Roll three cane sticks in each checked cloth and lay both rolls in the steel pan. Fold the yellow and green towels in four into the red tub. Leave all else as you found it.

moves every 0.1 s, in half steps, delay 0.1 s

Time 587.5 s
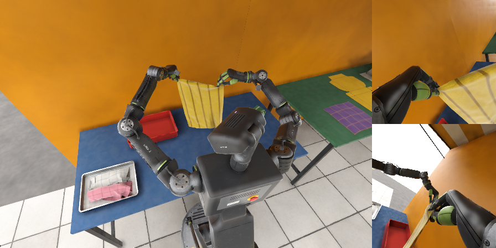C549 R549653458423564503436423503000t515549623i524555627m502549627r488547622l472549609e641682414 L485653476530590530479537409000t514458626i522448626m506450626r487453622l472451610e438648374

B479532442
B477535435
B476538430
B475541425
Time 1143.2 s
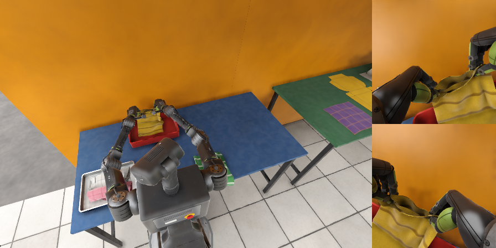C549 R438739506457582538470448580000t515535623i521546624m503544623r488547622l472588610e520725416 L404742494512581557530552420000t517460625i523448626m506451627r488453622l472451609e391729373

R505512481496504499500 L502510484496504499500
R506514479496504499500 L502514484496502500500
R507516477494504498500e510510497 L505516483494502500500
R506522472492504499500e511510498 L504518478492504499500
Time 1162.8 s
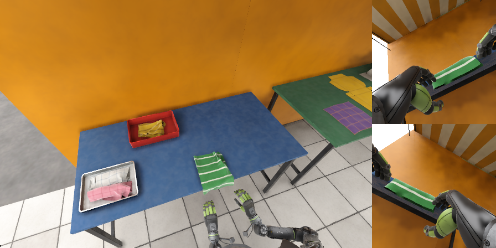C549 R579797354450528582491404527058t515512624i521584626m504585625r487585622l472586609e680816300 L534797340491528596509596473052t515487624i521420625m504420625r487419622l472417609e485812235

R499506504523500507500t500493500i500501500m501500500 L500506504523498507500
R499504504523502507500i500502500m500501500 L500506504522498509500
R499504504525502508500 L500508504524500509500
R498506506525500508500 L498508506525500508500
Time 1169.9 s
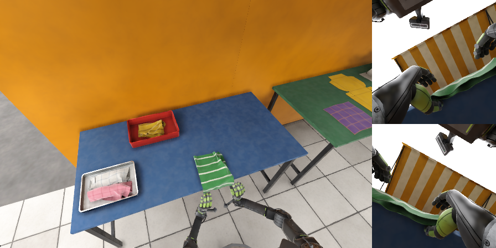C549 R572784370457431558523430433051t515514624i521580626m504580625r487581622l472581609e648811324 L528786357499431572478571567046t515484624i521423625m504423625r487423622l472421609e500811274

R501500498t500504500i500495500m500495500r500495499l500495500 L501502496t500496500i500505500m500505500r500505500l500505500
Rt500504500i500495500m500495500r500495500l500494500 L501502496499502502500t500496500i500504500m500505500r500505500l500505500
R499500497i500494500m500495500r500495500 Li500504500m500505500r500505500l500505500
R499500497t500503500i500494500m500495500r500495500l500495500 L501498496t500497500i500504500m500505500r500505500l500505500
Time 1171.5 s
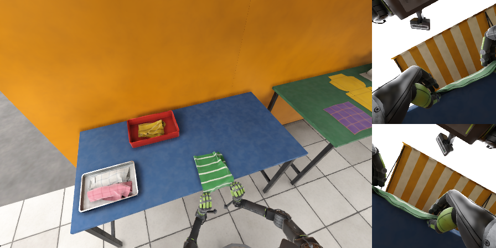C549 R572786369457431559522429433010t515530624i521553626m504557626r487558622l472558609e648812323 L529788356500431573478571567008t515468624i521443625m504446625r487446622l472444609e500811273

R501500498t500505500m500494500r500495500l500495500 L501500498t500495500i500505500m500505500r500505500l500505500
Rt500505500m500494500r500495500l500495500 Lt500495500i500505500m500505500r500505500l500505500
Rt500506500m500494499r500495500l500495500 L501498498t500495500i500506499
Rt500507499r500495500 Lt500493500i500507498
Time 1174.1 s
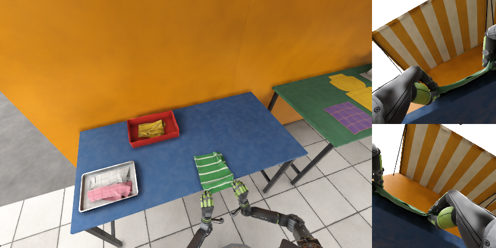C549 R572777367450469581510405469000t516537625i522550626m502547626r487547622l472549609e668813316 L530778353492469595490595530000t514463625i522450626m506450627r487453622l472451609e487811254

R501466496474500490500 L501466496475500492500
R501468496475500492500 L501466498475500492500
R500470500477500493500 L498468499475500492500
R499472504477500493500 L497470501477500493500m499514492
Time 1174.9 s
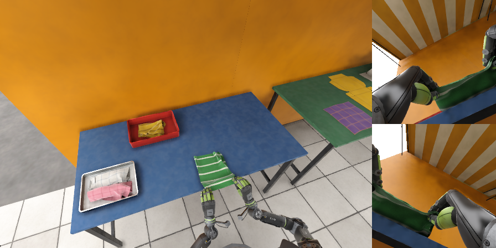C549 R572766368448504585499400504000t516538625i522550626m502547626r487547622l472549609e668815313 L530767354490504599502600496000t514463625i522450626m504450627r487453622l472451609e484809251

R495468513473500492500 L494466515473500492500
R493468517472500489500 L495466517471502491500
R492466520470500488500e483450560 L494466521471502491500
R491466522469498490500e479446558 L492468525471500491500
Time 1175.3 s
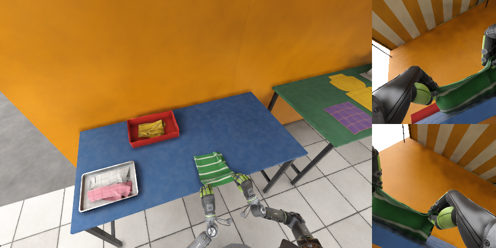C549 R571760371449524583492403523000t516538624i522551626m502547626r487547622l472549609e665809322 L529761357492524597508597476000t514463625i522449626m504450627r487453622l472451609e481803259

R491468524471498491500e475446553 L492468525471500491500
R491468524471500491500 L492468525471500491500
R491468522471500491500 L492470525471500491500
R492470520473500492500 L493472523473500492500
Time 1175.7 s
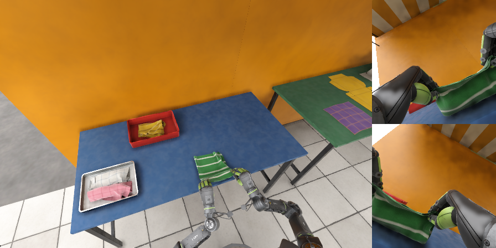C549 R569753377452547574485413546000t516538624i522551626m502547626r487547622l472549609e658795336 L526754363494547588516587454000t514463625i522449626m504450627r487453622l472451609e478789272

R494472521476500491500 L494472521475500492500
R492472520478498491500 L494474521477500493500
R493474519479500494500 L494474521479500494500
R495474519479500494500 L494474521479500494500
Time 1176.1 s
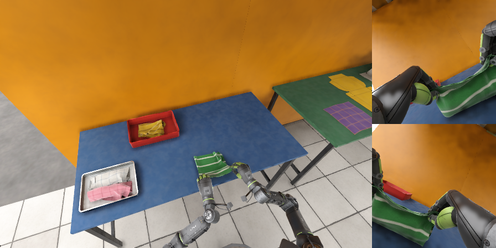C549 R568749381455561565480422559000t516538624i522551626m502547626r487547622l472549609e653787341 L525750367497561579520578440000t514462625i522449626m504450627r487453622l472451609e479782278

R495474519477500493500 L494474521477500493500
R492476520477500493500 L492474520478500491500
R492476520480500492500 L494474521480500492500
R493476519480500492500 L492478520479500494500
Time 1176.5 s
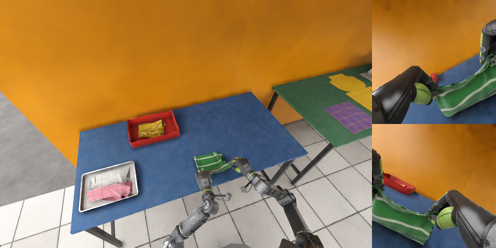C549 R566744386459574553476435572000t516538624i522551626m502547626r487547622l472549609e647778345 L524745372502574567524565428000t514462625i522449626m504450627r487453622l472451609e481773285

R495478519477500493500 L494478521477500493500
R494478521477500493500 L494478521477498493500
R494480521480500492500 L494480521479498494500
R493482519480500492500 L492480520479500494500e517456522
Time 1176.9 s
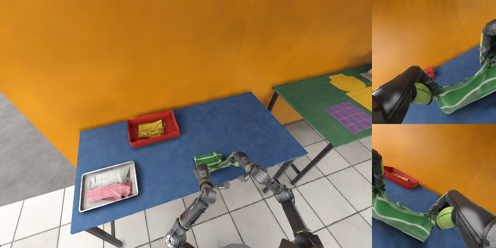C549 R565740390463584540473449582000t516538624i522551626m502547626r487547622l472549609e640769348 L522741376506584554527550418000t514462625i522449626m503450627r487453622l472451609e484764292

R493484519479500494500 L492482520481500495500e518460520
R496488511 L496488511489500496500e514476514
R501494503496500499500 Le503492503
hold
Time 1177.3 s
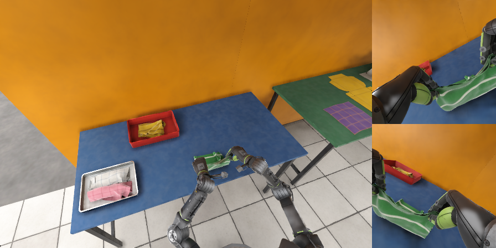C549 R563738394467590528471462588000t516538624i522551626m502547626r487547622l472549609e635761349 L521739380510590541529537412000t514462625i522449626m503450628r487453622l472451609e488757295

hold
hold
hold
R501496498e506496500 L501496498
R501488498e506490500 L501490498
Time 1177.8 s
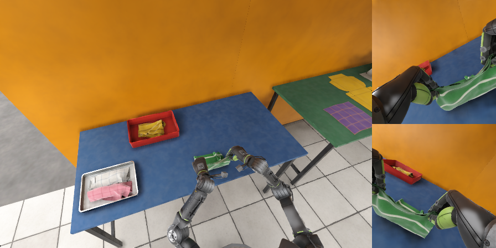C549 R563738394467590528471463588000t516538624i522551626m502547626r487547622l472549609e635761349 L521739380510590542529538412000t514462625i522449626m503450628r487453622l472451609e487757295

R501478498e502480501 L503478499e502480501
R501468498e500470500 L503468499e503470503
R501458498e500462500 L501458498e503462503
R501450498e496456500 L501452498e504458501
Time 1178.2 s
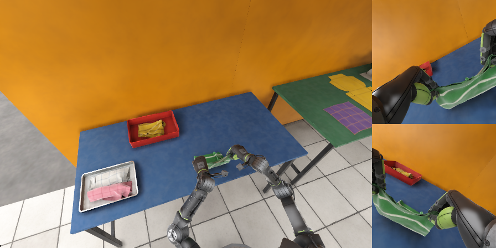C549 R563732394467590528471463588000t516538624i522551626m502547626r487547622l472549609e636754349 L521733380510590542529538412000t514462625i522449626m503450628r487453622l472451609e488750296

R501452498e498456499 L501452498e501454503
R501450498e500454500 L501450498e502452501
R501456498e500458500 L501454498e500456500
R501458498e500460500 L501456498e502458501
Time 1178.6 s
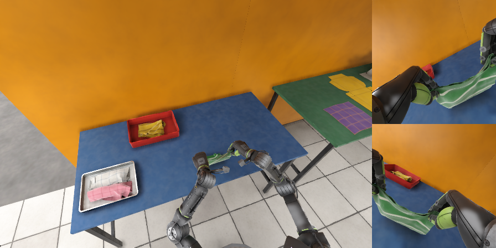C549 R563722394467590528471463588000t516538624i522551626m502547626r487547622l472549609e635744349 L521723380510590542529538412000t514462625i522449626m503450628r487453622l472451609e488740296

R501458496e500460500 L501456498e502458501
R501452496e500456500 L501452496e502454501
R503452499e500454500 L501452496e502454501
R501452498e500456500 L501454498e502454501
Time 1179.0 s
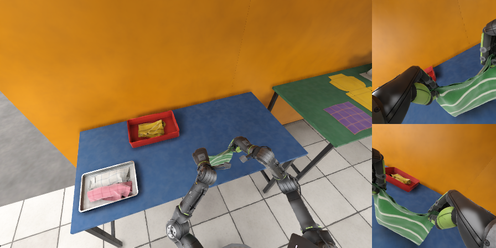C549 R563714394467590528471463588000t516538624i522551626m502547626r487547622l472549609e635737349 L521715380510590542529538412000t514462625i522449626m503450628r487453622l472451609e488733296

R501454498e500458500 L501456498e502456501
R501454498e500458500 L501456498e500456500
R501456498e500460500 L501456498e502458501
R501458498e500460500 L501456498e502458501
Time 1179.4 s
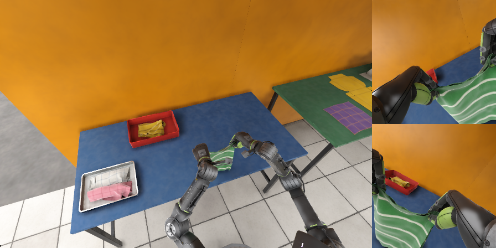C549 R563704394467590528471463588000t516538624i522551626m502547626r487547622l472549609e635727349 L521705380510590542529538412000t514462625i522449626m503450628r487453622l472451609e488724296

R501456496e500458500 L501454496e502456501
R503454497e500456500 L501454496e502454501
R503452499e500456500 L501452498e502454501
R501452498e500456500 L501452498e502454501
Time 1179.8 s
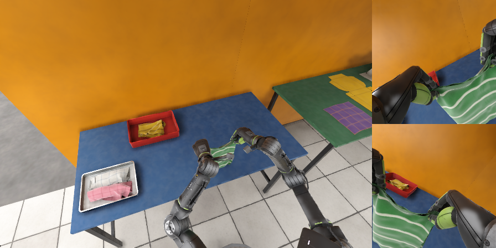C549 R563694394467590528471463588000t516538624i522551626m502547626r487547622l472549609e636715349 L521694380510590542529538412000t514462625i522449626m503450628r487453622l472451609e488712296

R501456498e500458500 L501456498e502456501
R501462496e503464499 L501464496e500462500
R501474498e503474499 L501474496e498474499
R501484498 L501484498e500486500
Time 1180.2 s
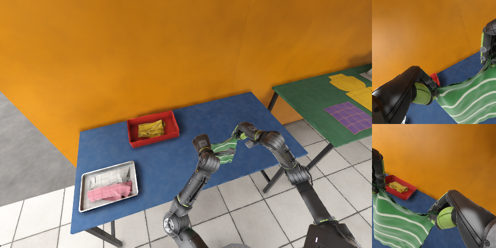C549 R563686394467590528471463588000t516538624i522551626m502547626r487547622l472549609e636708349 L521687380510590542529538412000t514462625i522449626m503450628r487453622l472451609e488705295

hold
hold
hold
L503496497
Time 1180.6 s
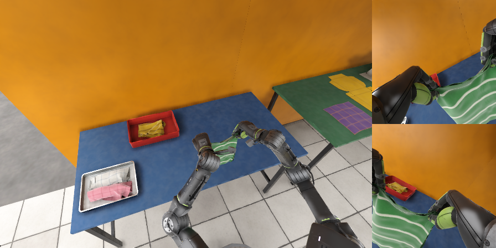C549 R563684394468590528471463588000t516538624i522551626m502547626r487547622l472549609e636707349 L521685380510590542529538412000t514462625i522449626m503450628r487453622l472451609e487703295

hold
hold
hold
hold
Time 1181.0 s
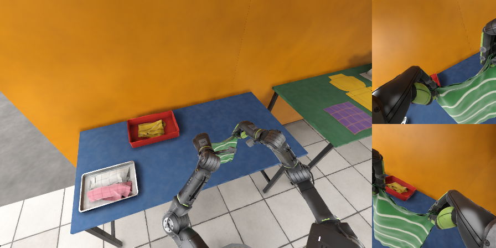C549 R563684394467590528471463588000t516538624i522551626m502547626r487547622l472549609e636707349 L521685380510590542529538412000t514462625i522449626m503450628r487453622l472451609e487703295

hold
hold
hold
hold
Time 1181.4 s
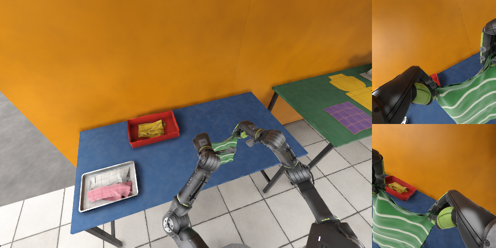C549 R563684394467590528471463588000t516538624i522551626m502547626r487547622l472549609e636707349 L521685380510590542529538412000t514462625i522449626m503450628r487453622l472451609e487703295

hold
hold
hold
B502502500
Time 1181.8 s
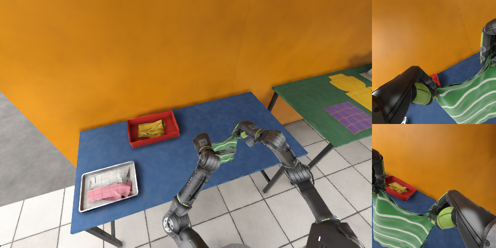C549 R563684394467590528471463588000t516538624i522551626m502547626r487547622l472549609e636707349 L521685380510590542529538412000t514462625i522449626m503450628r487453622l472451609e487703295

B507505500
B514510499
B521516499
L493502502498500499500 B527521499
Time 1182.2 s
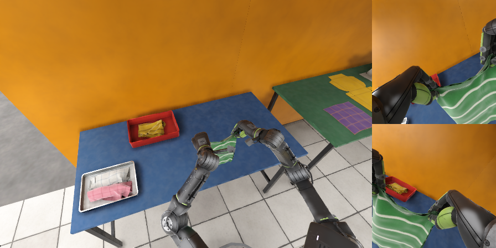C549 R561684395467590528471462588000t516538624i522551626m502547626r487547622l472549609e633707351 L519684381510590542529538412000t514462625i522449626m503450628r487453622l472451609e485703298

B532525499
B538529499
B542532499
L501496498 B546535498
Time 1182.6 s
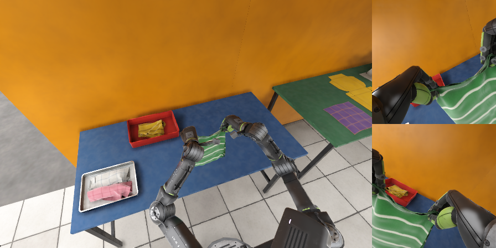C549 R544684407467590528471462588000t516538624i522551626m502547626r487547622l472549609e614707364 L502685393510590542529537412000t514462625i522449626m503450628r487453622l472451609e465703311

B550537498
B553540498
B554542498
B555543498
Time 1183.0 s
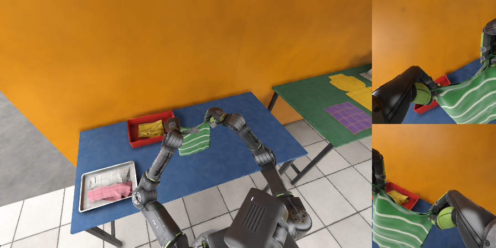C549 R522684423468590528472463588000t516538624i522551626m502547626r487547622l472549609e591707379 L480685410511590541528537412000t514462625i522449626m503450628r487453622l472451609e442703328

B556542498
B556542498
B554541498
B552540498
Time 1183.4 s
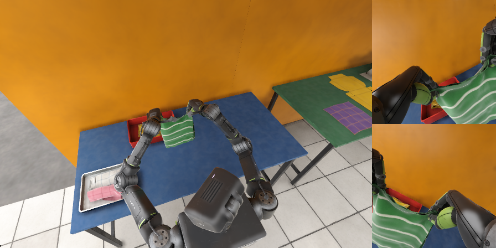C549 R501684438468590528472463588000t516538624i522551626m502547626r487547622l472549609e573707392 L458685425511590541528537411000t514462625i522449626m503450628r487453622l472451609e424703341

B550538498
B546535498
B542532499
B537528499
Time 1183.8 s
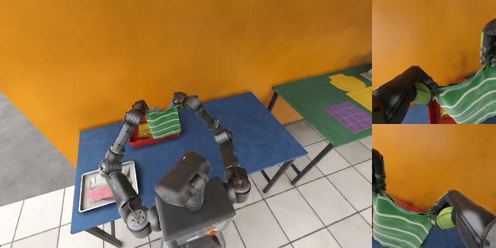C549 R479684454468591528473463589000t516538624i522551626m502547626r487547622l472549609e551706408 L436685441511590541527537411000t514462625i522449626m503450628r487453622l472451609e401703358

B532524499
B526520499
B520516499
B514511499
